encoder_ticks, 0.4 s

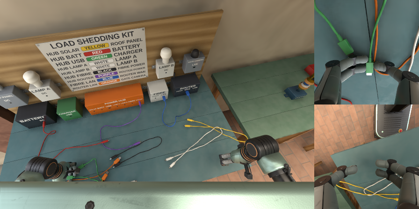R joints -30 31 118 27 -85 -76, 265 -339 78, 0 0 -100, 0 100 0, 37, tips 0 -27 130, 12 26 131, -12 26 131. L joints -36 37 103 32 -64 11, 214 405 0, 0 0 -100, -100 -4 0, 12, tips 0 23 127, 12 -5 131, -12 -8 131. Torso joints 910. Base. Head 0 58. Camera 118 -1 817, 52 0 -85, 0 -100 0
1707,2401,3395,2352,1083,1183,37,0,-27,130,12,26,131,-12,26,131,1636,2464,3214,2416,1318,2169,12,0,23,127,12,-5,131,-12,-8,131,910,0,0,2048,2049,2713

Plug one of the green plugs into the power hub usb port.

1708,2399,3395,2350,1081,1182,36,0,-27,130,12,26,131,-12,27,131,1639,2461,3207,2415,1322,2165,0,0,9,124,12,4,126,-12,1,126,910,0,0,2048,2047,2712
